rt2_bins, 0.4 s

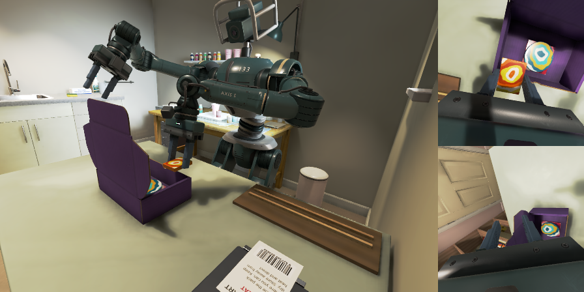R 608 -147 285, 57 2 -82, -82 -2 -57, 46. L 521 128 107, 24 1 -97, 6 -100 0, 48. Base. Camera 864 557 342, -73 -60 -32, -65 76 4

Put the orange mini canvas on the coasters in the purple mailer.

0 128 128 128 128 128 128 148 169 75 128 128 128 122 153 128 128 128
